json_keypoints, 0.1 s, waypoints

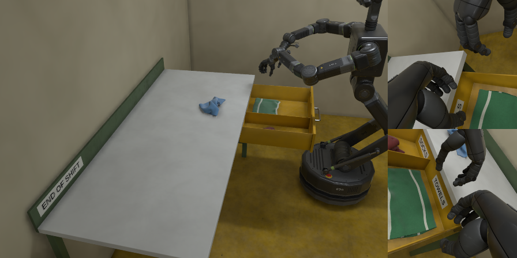R 527 -203 906, 5 6 -100, 70 71 7, 36, tips 15 21 124, 21 72 126, 4 72 125, -13 73 122, -27 75 110. L 580 -78 909, 2 -2 -100, -66 75 -4, 42, tips 15 -18 124, 21 -75 125, 4 -76 125, -13 -76 122, -27 -78 109. Base. Camera 506 2173 1932, 23 -80 -56, -97 -24 -5
{"right": {"points": [521.1, -209.7, 1025.8, 507.5, -222.8, 904.1, 546.6, -183.3, 908.2], "thumb": [14.8, 21.3, 124.4], "index": [20.8, 72.0, 125.5], "middle": [3.9, 72.0, 125.3], "ring": [-12.7, 72.6, 121.7], "little": [-27.3, 74.6, 109.7]}, "left": {"points": [577.0, -74.6, 1029.4, 559.7, -54.3, 908.4, 600.2, -100.8, 910.5], "thumb": [15.4, -18.5, 124.3], "index": [21.4, -74.8, 125.3], "middle": [4.2, -75.6, 125.2], "ring": [-12.5, -76.1, 121.6], "little": [-27.3, -78.0, 108.8]}, "base": [0.0, 0.0, 0.000]}

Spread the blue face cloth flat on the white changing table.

{"right": {"points": [522.7, -206.3, 1025.7, 509.2, -219.6, 904.1, 547.8, -180.5, 908.0], "thumb": [15.0, 21.7, 124.5], "index": [20.8, 72.2, 125.6], "middle": [3.9, 71.9, 125.4], "ring": [-12.7, 72.5, 121.7], "little": [-27.2, 74.5, 109.7]}, "left": {"points": [579.4, -71.6, 1028.8, 561.5, -51.4, 907.7, 602.8, -98.6, 910.0], "thumb": [15.9, -17.6, 124.3], "little": [-27.2, -78.1, 108.8]}, "base": [3.1, 8.9, -0.007]}
